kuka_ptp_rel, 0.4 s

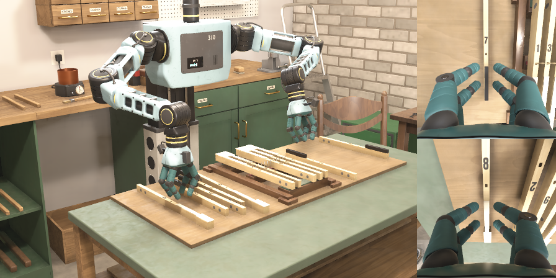R joints 57 58 -64 76 -108 79 105, 533 -412 77, 8 -3 -100, -1 100 -3, 23, tips 19 -20 131, 19 20 131, -19 20 131, -19 -20 131. L joints 74 55 -93 118 -123 70 -20, 472 171 106, 33 -6 -94, 0 -100 6, 22, tips 19 19 131, 19 -19 131, -19 -19 132, -19 19 131. Torso joints 766. Base. Camera 1696 -1213 652, -76 59 -29, 62 78 -2

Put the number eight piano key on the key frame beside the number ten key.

R: PTP_REL {A1 0.08, A2 -5.49, A3 -0.69, A4 -9.76, A5 0.09, A6 -1.02, A7 -4.37}
R: GRIP(14.6)
R: SET_thumb({thumb_x 0.0, thumb_y 4.0, thumb_z 0.0})
R: SET_index({index_x 0.0, index_y -6.1, index_z 0.1})
R: SET_middle({middle_x 0.0, middle_y -4.1, middle_z 0.0})
R: SET_ring({ring_x 0.0, ring_y 4.1, ring_z 0.0})
L: PTP_REL {A1 0.00, A2 0.04, A3 0.00, A4 0.16, A5 -0.08, A6 0.07, A7 0.12}
L: GRIP(22.2)
